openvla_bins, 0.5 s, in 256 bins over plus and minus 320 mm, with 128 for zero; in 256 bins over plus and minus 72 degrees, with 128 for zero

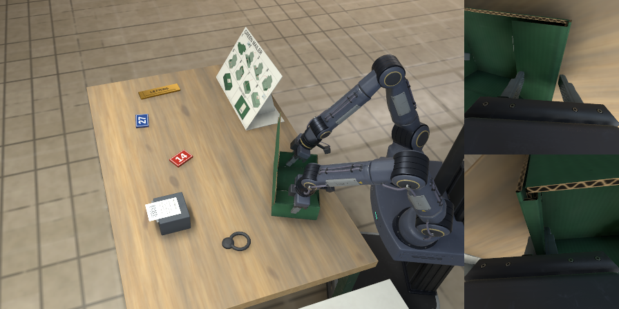R 237 30 1823, -45 60 67, -10 71 -70, 9. L 230 174 1628, -15 46 88, -10 87 -47, 64. Base. Camera 1350, 3 -70 -72

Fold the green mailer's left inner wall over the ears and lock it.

128 128 128 128 128 128 0 122 138 130 109 107 143 148 128 128 128
